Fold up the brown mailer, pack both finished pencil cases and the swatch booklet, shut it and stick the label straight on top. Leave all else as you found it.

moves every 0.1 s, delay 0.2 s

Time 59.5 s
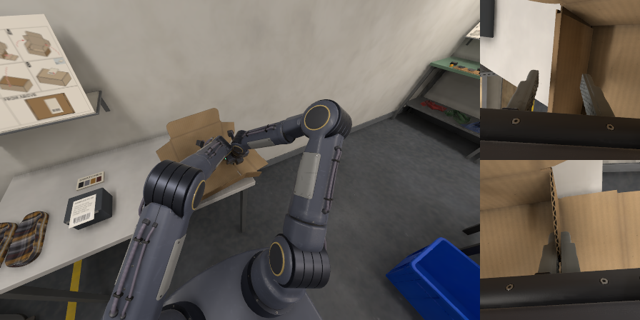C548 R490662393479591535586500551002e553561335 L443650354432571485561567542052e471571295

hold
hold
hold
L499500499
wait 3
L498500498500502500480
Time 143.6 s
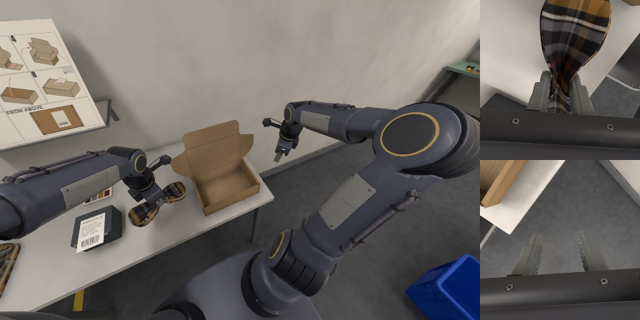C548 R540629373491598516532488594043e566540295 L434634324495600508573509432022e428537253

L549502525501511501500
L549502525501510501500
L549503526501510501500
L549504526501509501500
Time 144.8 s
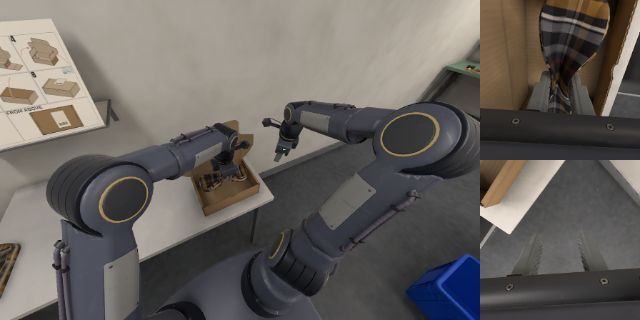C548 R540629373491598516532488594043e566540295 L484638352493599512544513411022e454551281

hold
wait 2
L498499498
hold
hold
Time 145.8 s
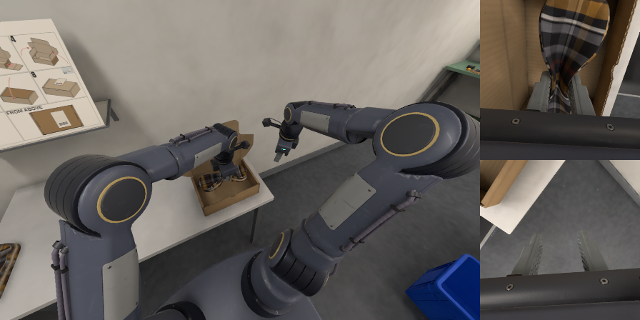C548 R540629373491598516532488594043e566540295 L484640353493599515544516412022e455550281

L492534514510500505500
L492533513509500505500
L494529511507500503500
L495523508
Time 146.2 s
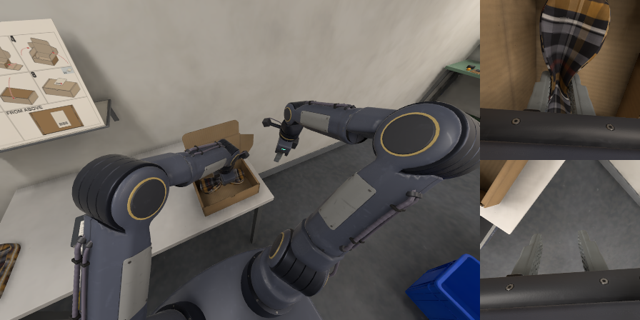C548 R540629373491598516532488594043e566540295 L481654359486595527543531415022e461554284

L496517505501500500534
L498509502
hold
hold
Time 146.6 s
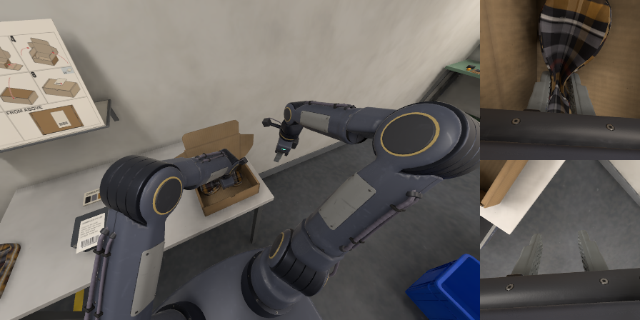C548 R540629373491598516532488594043e566540295 L480662362485594530542534416031e463558287

L499499499
hold
hold
hold
hold
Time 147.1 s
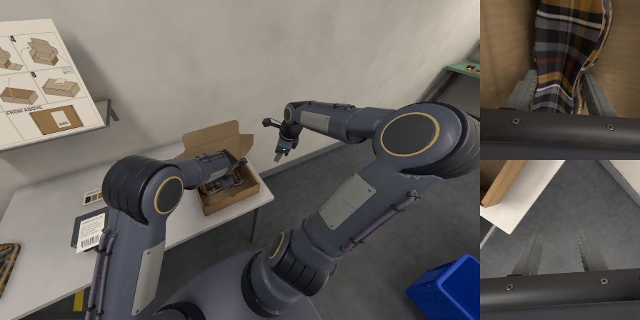C548 R540629373491598516532488594043e566540295 L480662362485594530542534416056e463558287

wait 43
L502489496
L503477492
L504465487
L502461484
L498464484
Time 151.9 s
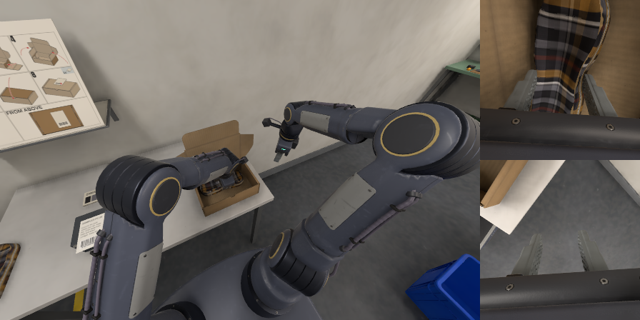C548 R540629373491598516532488594043e566540295 L480656360485594530542534416056e462554283

L492473483500499500504
L482480480500497499500
L471484475499495498507
L460487471498492497500
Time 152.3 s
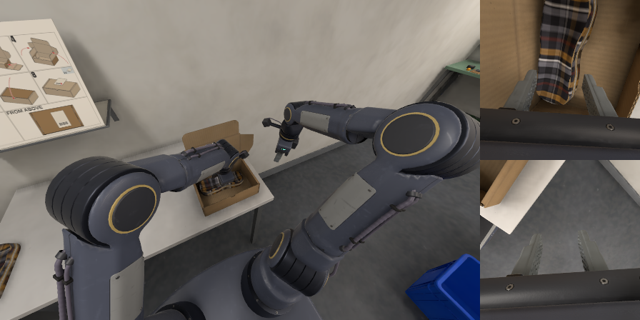C548 R540629373491598516532488594043e566540295 L479643353485594531543534416056e457546274

L454489469497490496503
L452491470497489496500
L450492470497488496500
L451494470497488496500
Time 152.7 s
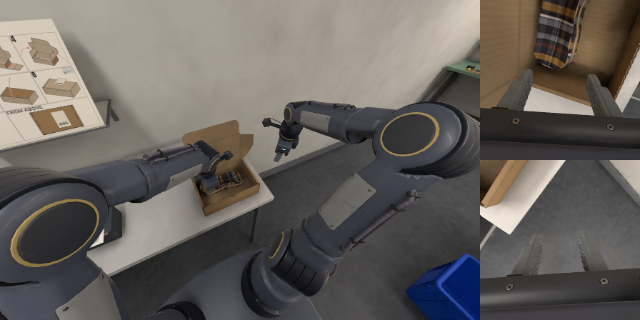C548 R540629373491598516532488594043e566540295 L465638343486595527552530420066e448541266

L449495470496487495505
L451496471497487495500
L449496471497487495500
L451496472497487496500
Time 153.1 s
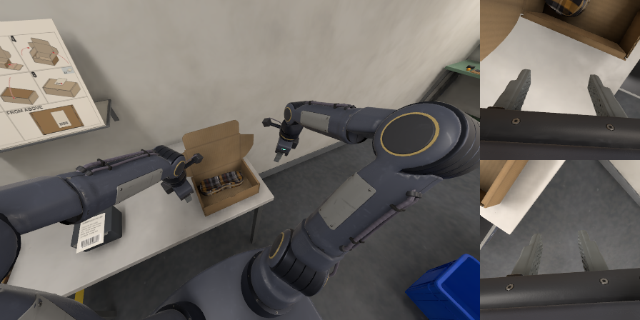C548 R540629373491598516532488594043e566540295 L442635330489597520569522431071e432536252

L449497472497487496504
L449498472497487496500
L449498472498487496503
L450498473498487497500
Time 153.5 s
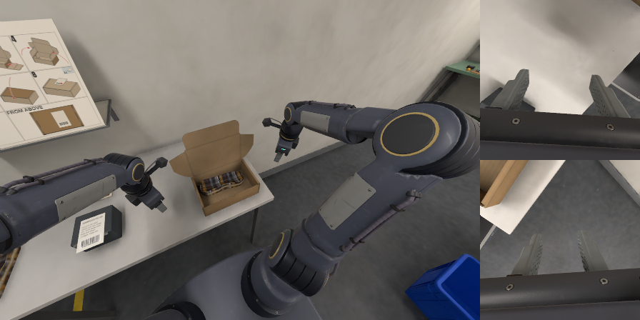C548 R540629373491598516532488594043e566540295 L421634318492599515582515444075e424536242

L450498474498487497500
L450499474498488497500
L452499476499488498503
L455500477499489499500
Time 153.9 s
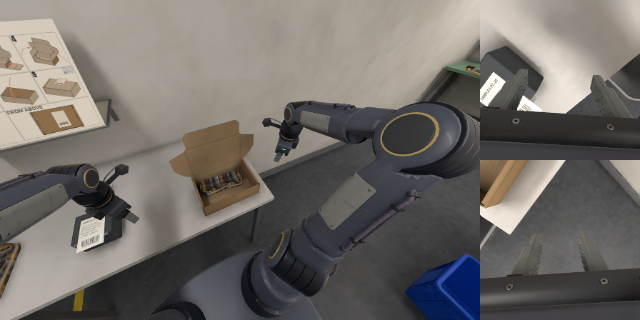C548 R540629373491598516532488594043e566540295 L400634307495599510591509461078e420536235

L457500479499489499500e497501501
L457501480499490499500
L458502481499490499503
L456503480499489499500
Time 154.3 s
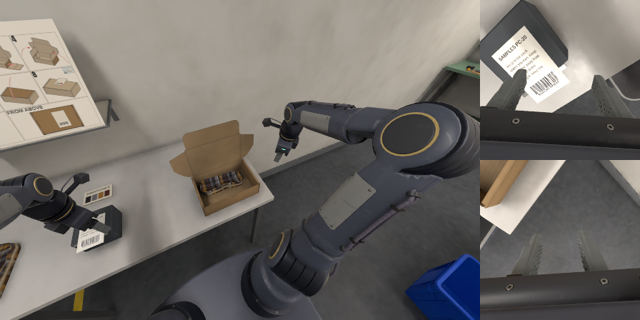C547 R540629373491598516532488594043e566540295 L384634299496600509596506474081e418537234

L456503481499489499500
L456504481499489499500
L457505482499489499500
L456505483499489499500
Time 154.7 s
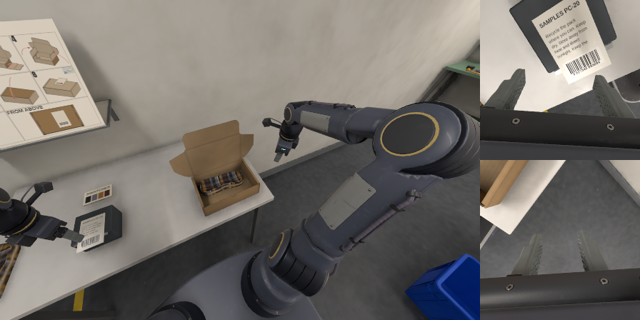C548 R540629373491598516532488594043e566540295 L363635290497600506599503491084e413539239

L455506483499490499503
L456507483499490499500
L456507484499489500505
L456507485499489500500
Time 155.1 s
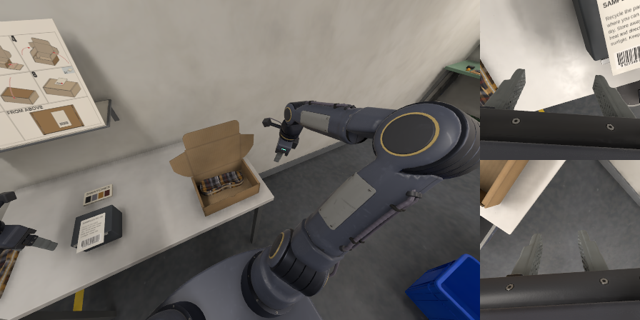C548 R540629373491598516532488594043e566540295 L345638283499600504600501506084e405545246

L455508485499489500506
L456508485499490499500
L456509485499490499500
L456509486499489500500
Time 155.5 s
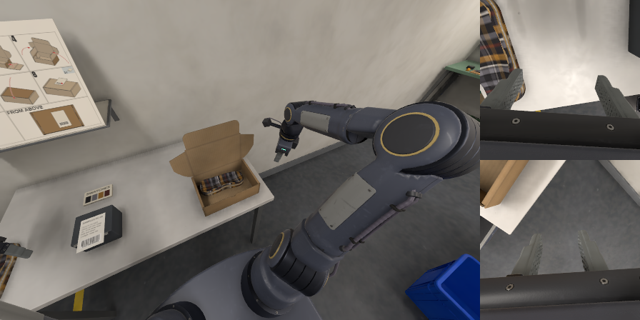C548 R540629373491598516532488594043e566540295 L327641277499600502598500521090e394554251

L457510487499489500500
L463508489499491500500
L472507492499494501500
L484503495500496501500
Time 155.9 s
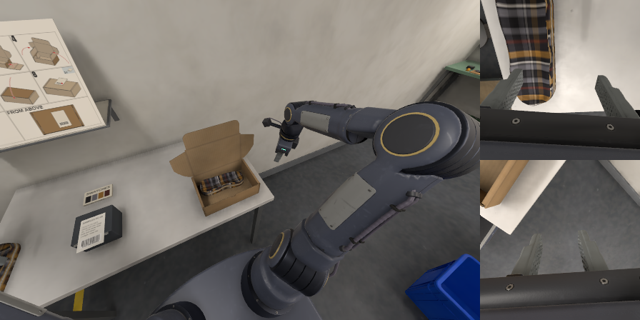C548 R541629373491598516532488594043e567540295 L309645271501600501593499536090e381569254

hold
hold
hold
hold
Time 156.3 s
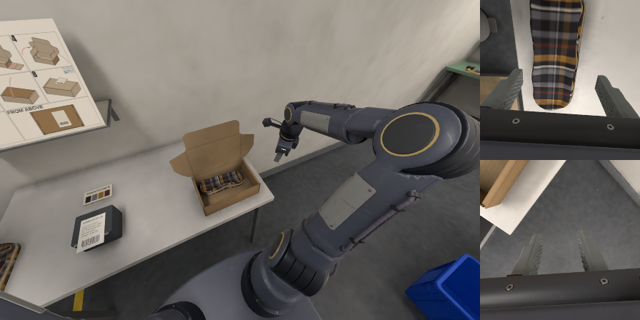C548 R541629373491598516532488594043e567540295 L303647269500600500592500540090e378573253

hold
L501499500
L502499500
hold
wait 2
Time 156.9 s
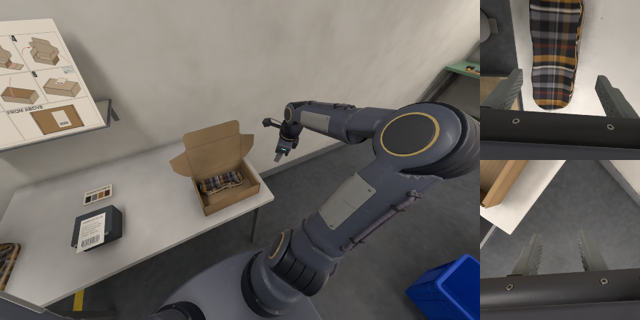C548 R541629373491598516532488594043e567540295 L303647270500600500592500540090e379573253

L497508501500499500500
L493517502
L493526501500499500500
L495528500500499500500
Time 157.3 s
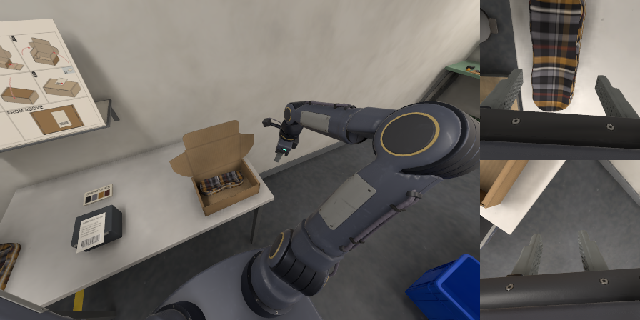C548 R540629373491598516532488594043e566540295 L302650270500600500591500541090e377576254

L498526500
L500522500e497511506
L501517499
L501513500
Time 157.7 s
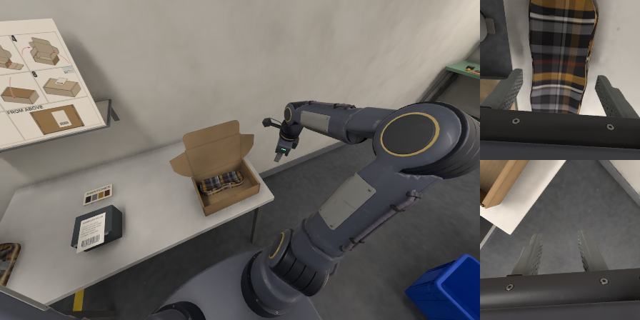C548 R541629373491598516532488594043e567540295 L300661270500600500591500542090e374582255

L501506500
L501502499
hold
L500499499500500500494
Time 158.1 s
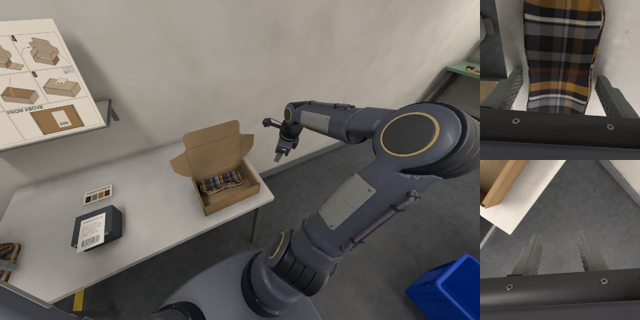C548 R541629373491598516532488594043e567540295 L301665270500600500591500541090e374583256

hold
L501499500
hold
L501499500500500501494
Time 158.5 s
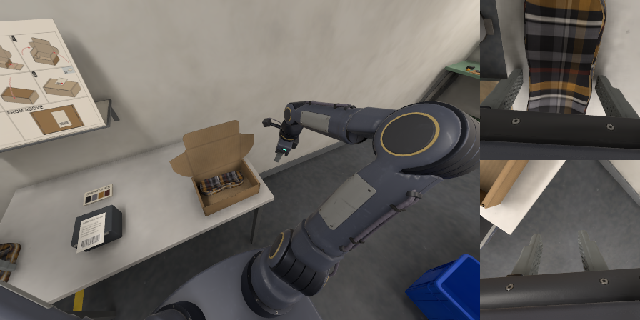C548 R541629373491598516532488594043e567540295 L300665270500600500591500541084e374584256

L501499499
L501499499500500500494
hold
L500499500500500500494
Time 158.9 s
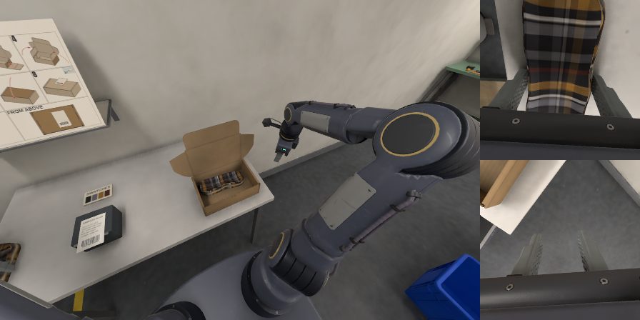C548 R541629373491598516532488594043e567540295 L300665270500600500591500542072e374583256

hold
L501499499500500500494
hold
L501499499500500500494
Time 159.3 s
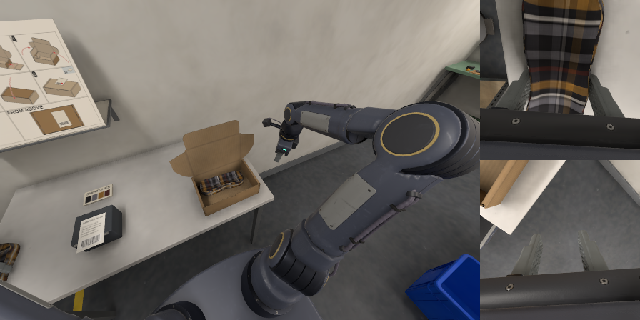C548 R541629373491598516532488594043e567540295 L300665270500600500591500542060e374583256

hold
L501499500500500500494
hold
L501499500500500500494
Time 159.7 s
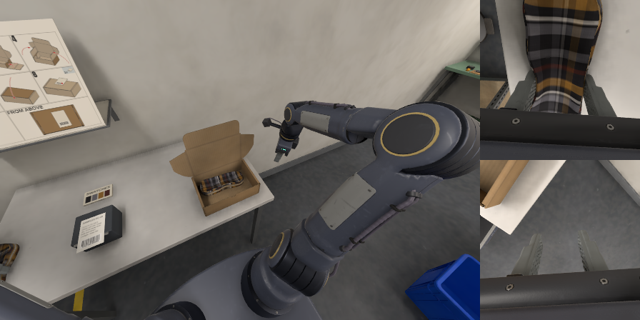C548 R541629373491598516532488594043e567540295 L300665270500600500591500542049e374583256

hold
L501499499500500500494
hold
L500499499500500500494
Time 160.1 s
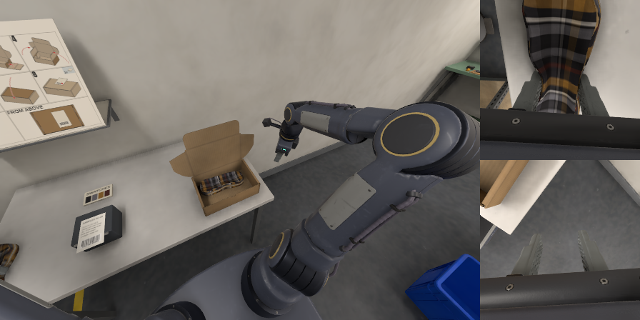C548 R541629373491598516532488594043e567540295 L300665271500600500591500542037e374583256

hold
L501499500500500500494
hold
L501499500501500501497
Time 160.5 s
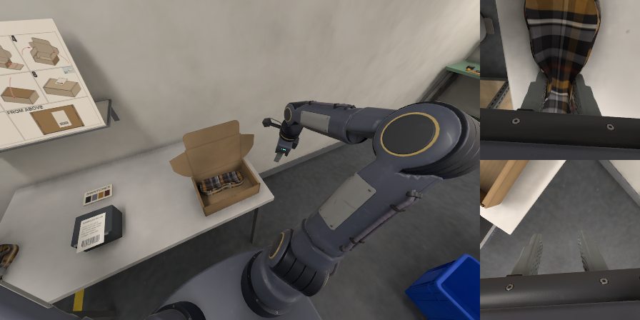C548 R541629373491598516532488594043e567540295 L300665270500600500591500542025e374584256

hold
L501499499500500500500
hold
hold
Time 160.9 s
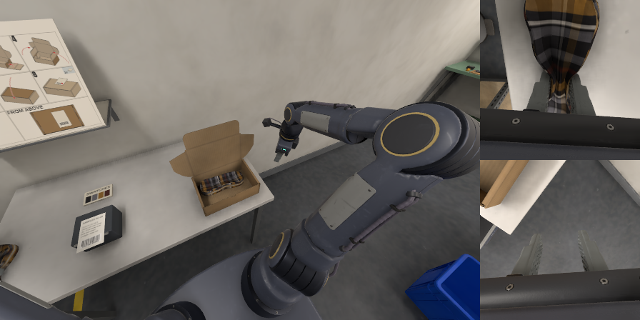C548 R541629373491598516532488594043e567540295 L300665271500600500591500542023e374583256

L501487499500501500500
L502475499500503500500
L504468500500506500500
L509470500500508500500
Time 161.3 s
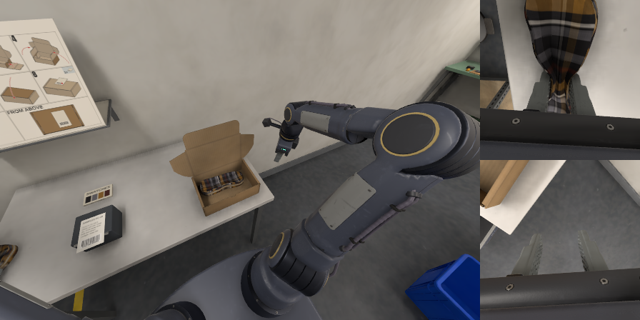C548 R541629373491598516532488594043e567540295 L301660270500600500592500540023e375581256

L521471503500511500500
L533471507500515500500
L544474512500517500500
L550477514500517500500
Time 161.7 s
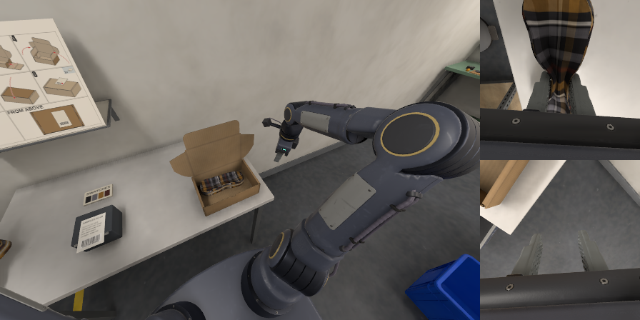C548 R541629373491598516532488594043e567540295 L308649272500600500597500525023e382569255

L553481516500516500500
L552485516500515500500
L553487517500514499500
L554488518500514499500
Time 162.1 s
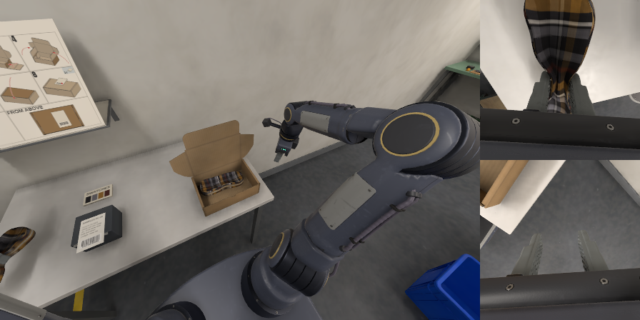C548 R540629373491598516532488594043e566540295 L329641279499600500600501502023e396552251

L552490518500514500500e527480489
L553491518500514500500e526483489
L554492518500513499500
L552493518500512499500
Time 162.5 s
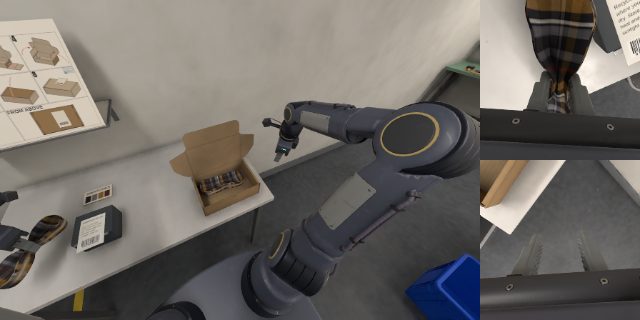C548 R540629373491598516532488594043e566540295 L351637287499600500598501481023e408543245

L553494519500512500500
L553495519500512500500
L553496520500512499500
L552497520500512499500
